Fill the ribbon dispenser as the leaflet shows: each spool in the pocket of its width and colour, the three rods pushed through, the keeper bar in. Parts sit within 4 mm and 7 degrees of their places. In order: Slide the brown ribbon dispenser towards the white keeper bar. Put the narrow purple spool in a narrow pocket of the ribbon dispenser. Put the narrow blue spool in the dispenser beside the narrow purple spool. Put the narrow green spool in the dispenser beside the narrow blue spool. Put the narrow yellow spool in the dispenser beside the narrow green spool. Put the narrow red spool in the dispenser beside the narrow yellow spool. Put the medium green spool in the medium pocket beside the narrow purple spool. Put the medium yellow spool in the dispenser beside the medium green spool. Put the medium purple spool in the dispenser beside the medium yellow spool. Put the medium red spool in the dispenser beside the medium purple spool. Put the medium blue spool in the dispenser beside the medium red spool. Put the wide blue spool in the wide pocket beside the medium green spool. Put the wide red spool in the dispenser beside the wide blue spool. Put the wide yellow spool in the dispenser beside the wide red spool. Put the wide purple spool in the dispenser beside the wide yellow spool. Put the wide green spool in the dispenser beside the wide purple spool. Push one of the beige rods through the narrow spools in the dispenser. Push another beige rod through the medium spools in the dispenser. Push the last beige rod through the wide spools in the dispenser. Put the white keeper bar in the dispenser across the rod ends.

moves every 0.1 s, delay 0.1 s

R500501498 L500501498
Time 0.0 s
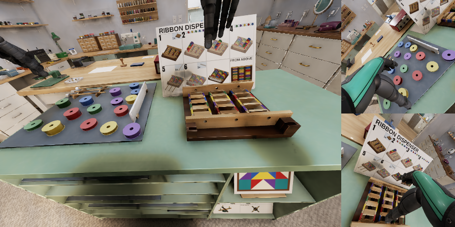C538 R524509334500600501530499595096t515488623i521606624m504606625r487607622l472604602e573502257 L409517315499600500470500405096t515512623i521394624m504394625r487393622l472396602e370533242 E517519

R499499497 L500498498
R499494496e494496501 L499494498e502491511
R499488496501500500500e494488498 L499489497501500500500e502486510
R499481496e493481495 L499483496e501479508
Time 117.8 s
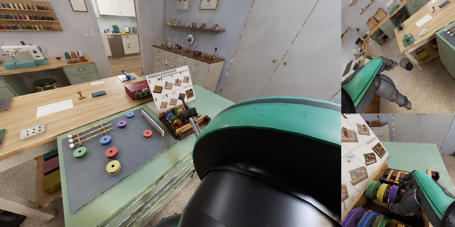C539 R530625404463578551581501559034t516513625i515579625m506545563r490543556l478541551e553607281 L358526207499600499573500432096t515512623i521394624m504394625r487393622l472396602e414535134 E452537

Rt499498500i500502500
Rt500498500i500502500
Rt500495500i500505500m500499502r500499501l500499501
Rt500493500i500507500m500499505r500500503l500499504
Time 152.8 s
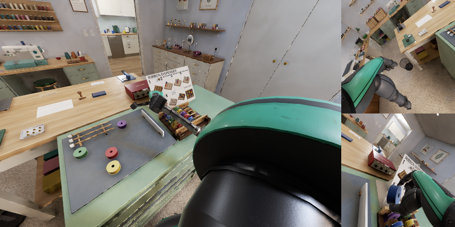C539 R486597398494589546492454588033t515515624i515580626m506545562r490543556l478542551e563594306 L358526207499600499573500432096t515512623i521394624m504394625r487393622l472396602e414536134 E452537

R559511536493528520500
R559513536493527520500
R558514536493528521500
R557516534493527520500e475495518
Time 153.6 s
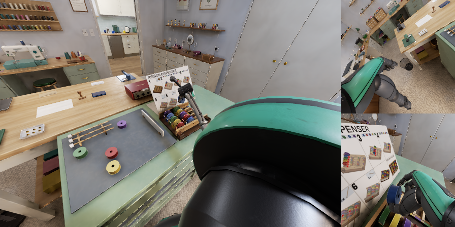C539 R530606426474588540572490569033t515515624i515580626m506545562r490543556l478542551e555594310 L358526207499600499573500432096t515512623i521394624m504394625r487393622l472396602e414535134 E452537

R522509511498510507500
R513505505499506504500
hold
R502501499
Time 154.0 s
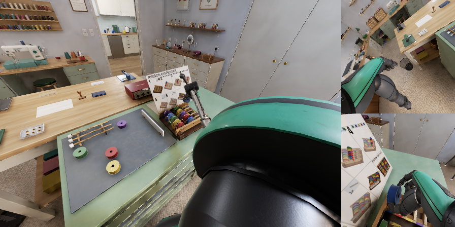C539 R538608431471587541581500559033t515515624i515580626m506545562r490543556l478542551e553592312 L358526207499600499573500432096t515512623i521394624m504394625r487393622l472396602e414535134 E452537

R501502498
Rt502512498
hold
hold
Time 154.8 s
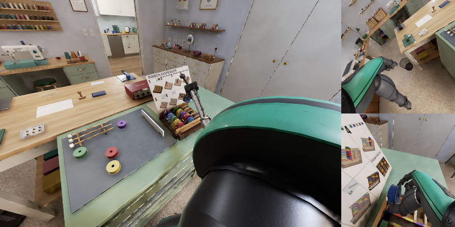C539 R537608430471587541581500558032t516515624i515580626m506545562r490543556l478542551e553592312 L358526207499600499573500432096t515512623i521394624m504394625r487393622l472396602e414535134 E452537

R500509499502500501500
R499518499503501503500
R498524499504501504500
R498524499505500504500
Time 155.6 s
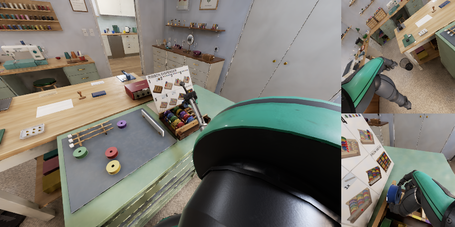C539 R536620431467582546581500558032t516515624i515580626m506545562r490543556l478542551e552595308 L358526207499600499573500432096t515512623i521394624m504394625r487393622l472396602e414535134 E452537

R501505498502501502500t500512499
R502506497504500503500
R503507496505500504500
R503510495506500505500
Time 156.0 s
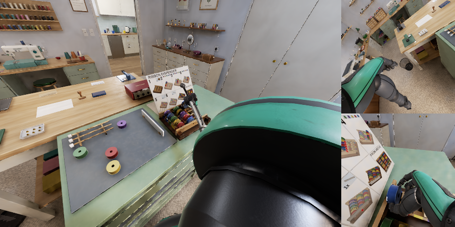C539 R536621431465578551582499558033t516514624i515579626m506545562r490543556l478542551e553597306 L358526207499600499573500432096t515512623i521394624m504394625r487393622l472396602e414535134 E452537

R503512495506500505500
R503509496505500504500
R503505496503500502500
hold
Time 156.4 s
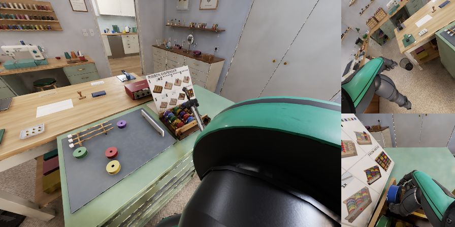C539 R536625430461573556582500558033t516514624i515579626m506545562r490543556l478542551e554599301 L358526207499600499573500432096t515512623i521394624m504394625r487393622l472396602e414535134 E452537

hold
hold
hold
hold
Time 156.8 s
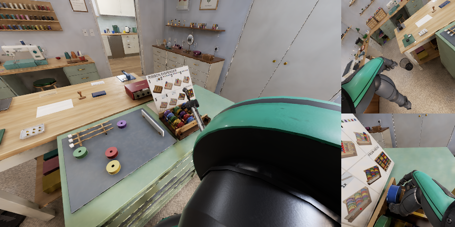C539 R537625430461573556582499558033t516514624i515579626m506545562r490543556l478542551e554599301 L358526207499600499573500432096t515512623i521394624m504394625r487393622l472396602e414535134 E452537

hold
R502500499
hold
hold
hold
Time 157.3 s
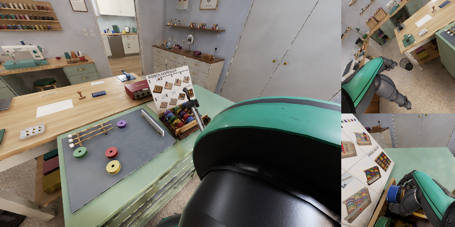C539 R537624430461573556582499558033t516514624i515580625m506545562r490543556l478542551e554599301 L358526207499600499573500432096t515512623i521394624m504394625r487393622l472396602e414535134 E452537

Rt500506499i501494499
Rt501500500i500499500
Rt500499500i500501500
Rt500499500i500502500
Rt500498500i500502500
Rt500497500i500503500
Rt500492500i500507500m500499504r500498503l500498503
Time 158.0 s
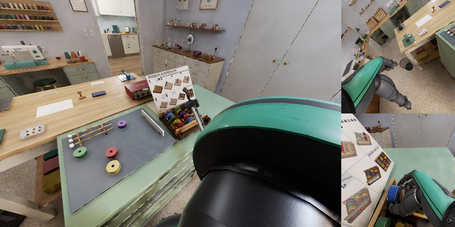C539 R537624430461573556582499558036t516512624i515582625m506545562r490543556l478542551e554599301 L358526207499600499573500432096t515512623i521394624m504394625r487393622l472396602e414535134 E452537

Rt499493500m500498507r500497504l500499503
Rt499495500m500499508r500498506l501498506
Rm500499507r500499503l500500504
Rm500500505r500500502
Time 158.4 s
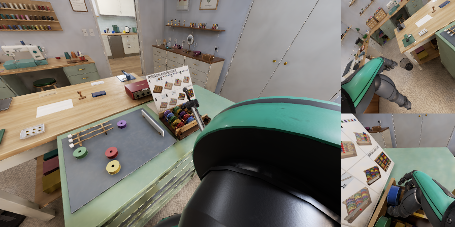C539 R537624430461573556582499558046t515505624i515588625m506543569r490540561l478540555e554599301 L358526207499600499573500432096t515512623i521394624m504394625r487393622l472396602e414535134 E452537

Rr500500502l500500502
R501495498m500501502
R501485498r500500502
R500473498r500500502l501500501e495492514
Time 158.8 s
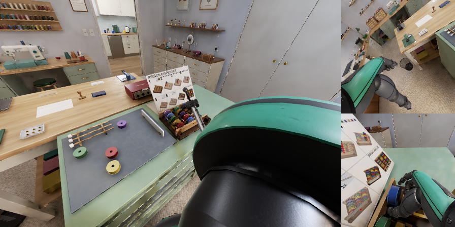C539 R537623430461573556582499558047t515504624i515589625m506544574r490540563l478540558e554599302 L358526207499600499573500432096t515512623i521394624m504394625r487393622l472396602e414535134 E452537

R498462496501498499500r500500502
R490464487502494494500r500500502
R476475475505487487500l500499501
R463488464508481481500
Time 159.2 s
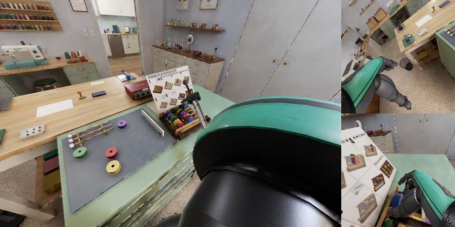C539 R533609427462574556578493562047t515504624i515589625m506544574r490540565l479540559e557599300 L358526207499600499573500432096t515512623i521394624m504394625r487393622l472396602e414535134 E452537

R456495458509477478500e513504484
R453500455510475476500e516501486
R453501454510474476500e515498491
R453502453510474476500e513497496
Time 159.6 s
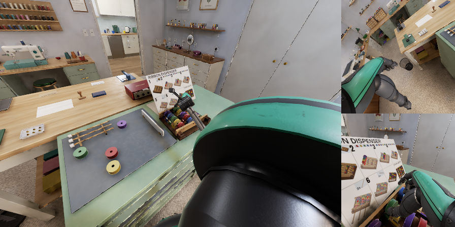C539 R515606410470578555547462580047t515504624i515589625m506544574r490540566l478539559e567601290 L358526207499600499573500432096t515512623i521394624m504394625r487393622l472396602e414535134 E452537

R452502453510475476500e511495503
R452505453510475476500e508493509
R452505453510474476500
R453507453510474475500
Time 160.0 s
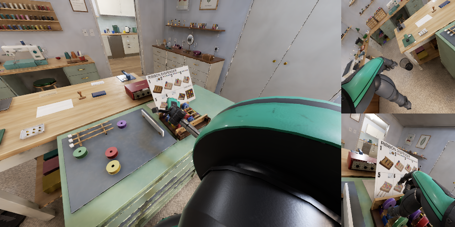C539 R495606392478579557500442581047t515504624i515589625m506544574r490540566l478539559e575597288 L358526207499600499573500432096t515512623i521394624m504394625r487393622l472396602e414535134 E452537

R454508453510474475500
R454509453510474476500e491491531
R453509453510474476500e485492535
R454510454510475475500e477494536
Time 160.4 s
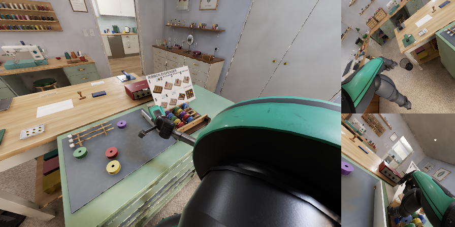C539 R474609373486577562451440564047t515504624i515589625m506544574r490540566l478539559e577593295 L358526207499600499573500432096t515512623i521394624m504394625r487393622l472396602e414535134 E452537

R454510454510475475500
R454510453510474475500
R454511453510474475500
R455512454509474476500
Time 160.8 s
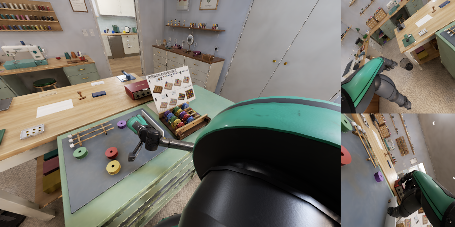C539 R455612354490572568415459532047t515504624i515589625m506544574r490540566l478539559e567592306 L358526207499600499573500432096t515512623i521394624m504394625r487393622l472396602e414535134 E452537

R456512456509475477500
R460510460508478479500
R467508466507481482500
R475507474505485487500
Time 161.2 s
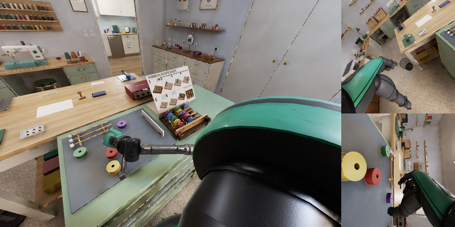C539 R437616338490566574401487498047t515504624i515589625m506544574r490540566l478539559e551594311 L358526207499600499573500432096t515512623i521394624m504394625r487393622l472396602e414535134 E452537

R484505482503490491500
R492503489502494495500
R498502495
hold
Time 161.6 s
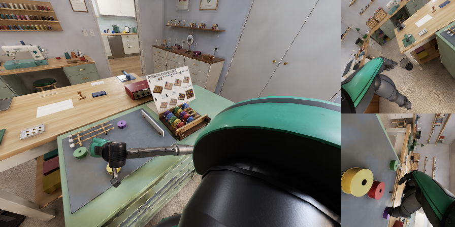C539 R430617332488564576401500485047t515504624i515589625m506544574r490540566l478539559e546594312 L358526207499600499573500432096t515512623i521394624m504394625r487393622l472396602e414535134 E452537

hold
R501501499
R501505499
R502512498
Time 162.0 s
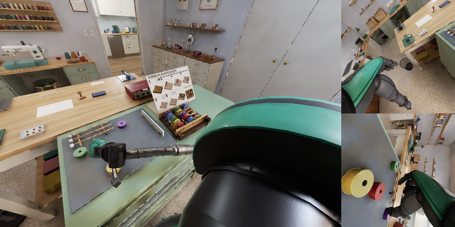C539 R430618332488564576401499485047t515504624i515589625m506544574r490540566l478539559e546594312 L358526207499600499573500432096t515512623i521394624m504394625r487393622l472396602e414535134 E452537

R503520498
R503524498500500499500
R503524499
R502519499
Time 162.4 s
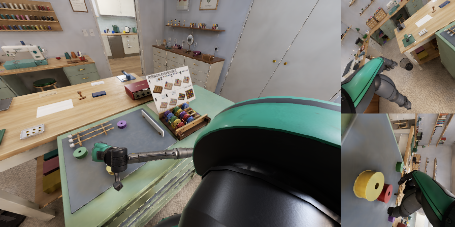C539 R430627331489565576401500485047t515504624i515589625m506544574r490540566l478539559e547595309 L358526207499600499573500432096t515512623i521394624m504394625r487393622l472396602e414535134 E452537

R502516499
R501513498
R502510498
hold
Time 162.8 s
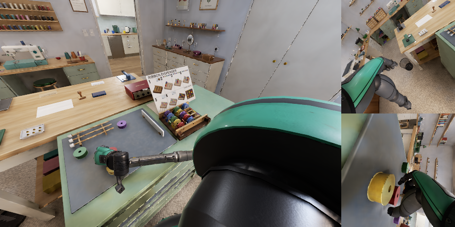C539 R430632331489565575401500485047t515504624i515589625m506544574r490540566l478539559e547596308 L358526207499600499573500432096t515512623i521394624m504394625r487393622l472396602e414535134 E452537

hold
hold
Rt500505500i500495500
Rt500511500i500489500
Rt500512500i500488500
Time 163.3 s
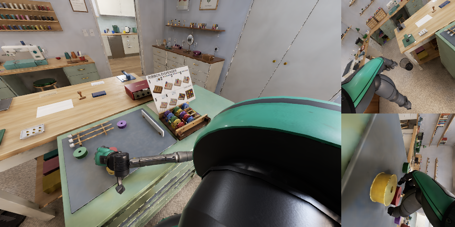C539 R431632331489565575401500485040t515509624i515584626m506544574r490540566l478539559e547596308 L358526207499600499573500432096t515512623i521394624m504394625r487393622l472396602e414535134 E452537

Rt500511500i500488500
Rt500498500i500499500
Rt500502500i500495500m500500499r500500499
R501501499t501508499i501492499m500500497r500500497l501500498
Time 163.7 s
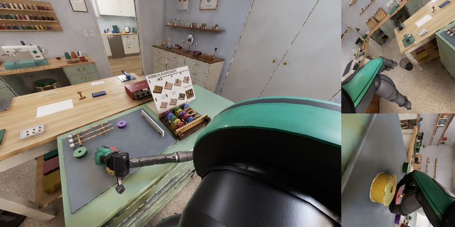C539 R431632331489565575401500485035t515512625i515579626m506544574r490540566l478539559e547596308 L358526207499600499573500432096t515512623i521394624m504394625r487393622l472396602e414535134 E452537

Rt501512499i501489499
Rm500500497r500500497l501501497
Rt500514498i501487498m500500497r500500497
Rm500500497l501500498
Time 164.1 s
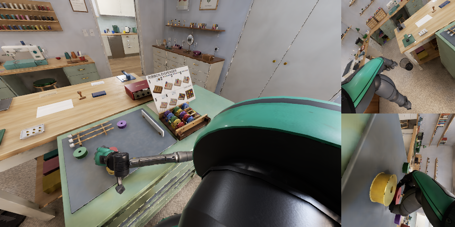C539 R430632331489565576401500485032t515513624i515578626m506544570r490540562l479540556e547596308 L358526207499600499573500432096t515512623i521394624m504394625r487393622l472396602e414535134 E452537

Rm500500497r500500497l500500498
Rt501512499m500500497l500500498
R502495499e488496506
R502486499m500500497r500501497l500501498e488495509
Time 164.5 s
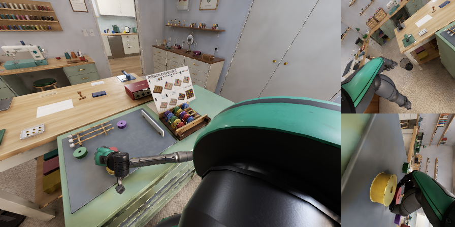C539 R430632331489565575401500485032t515513624i515577626m506544566r490540559l479540554e547596308 L358526207499600499573500432096t515512623i521394624m504394625r487393622l472396602e414535134 E452537

R503473502500501501500
R507463505499503503500t500513498m500500497l500501498
R516460513497509506500
R530467524495517511500m500501498r499501499l500501498
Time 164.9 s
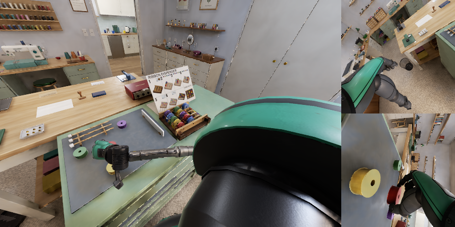C539 R434617334490566575401495491032t515513624i515577626m506544563r490541557l478541552e549593312 L358526207499600499573500432096t515512623i521394624m504394625r487393622l472396602e414535134 E452537

R540473533493522516500
R546476538493525518500
R549476540492527519500r500502499
R549477541492528519500e517496496
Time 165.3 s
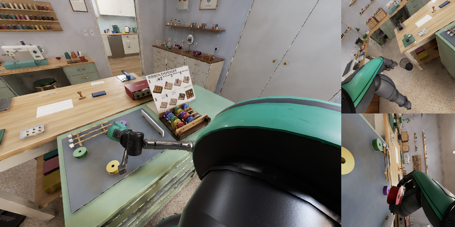C539 R451606349497572569408471525033t515513624i515577626m506545562r490542556l478542551e563591310 L358526207499600499573500432096t515512623i521394624m504394625r487393622l472396602e414535134 E452537

R550479542492529519500e513498495
R551482543492529520500e509501493
R553488543492529520500
R553492543492529520500
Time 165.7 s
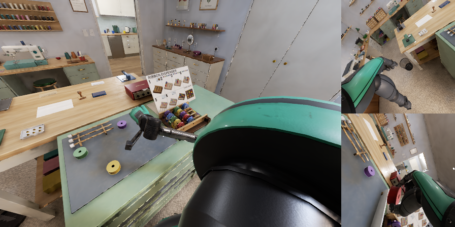C539 R471598366500580560437454562033t515513624i515577626m506545562r490543556l478542550e574589305 L358526207499600499573500432096t515512623i521394624m504394625r487393622l472396602e414535134 E452537

R554496543492530520500
R554499543491530520500
R553503543491529520500e482513495
R553506543491529520500e478512500
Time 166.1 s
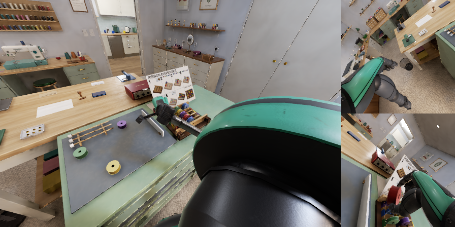C539 R493597384498587549482451585033t515513624i515577626m506545562r490543556l478542550e575593298 L358526207499600499573500432096t515512623i521394624m504394625r487393622l472396602e414535134 E452537

R554508543492529521500e474511504
R554510543492529521500e470510509
R553512542491529520500e467507515
R553515542491529520500e465503521
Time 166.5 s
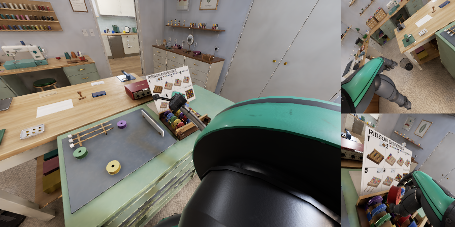C539 R514600401490591541531464588033t515513624i515577626m506545562r490543556l478542550e568597297 L358526207499600499573500432096t515512623i521394624m504394625r487393622l472396602e414535134 E452537

R552516541491529520500e466498526
R549516539492527520500e468494530
R544515534493524517500e471490531
R537515527494520514500e475487530
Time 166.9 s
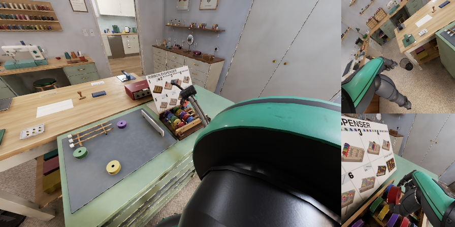C539 R534606418479591536569488572033t515513624i515577626m506545562r490543556l478542550e560596304 L358526207499600499573500432096t515512623i521394624m504394625r487393622l472396602e414535134 E452537

R528512520495516511500
R519509513497511507500
R511506506498506504500
R505503501
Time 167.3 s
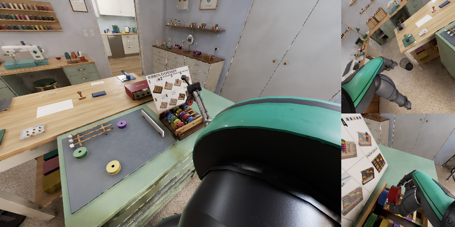C539 R542609424474590535580500560033t515513624i515577626m506545562r490543556l478542550e556594309 L358526207499600499573500432096t515512623i521394624m504394625r487393622l472396602e414535134 E452537

R502502499500501500500
hold
hold
R500510499500500501500
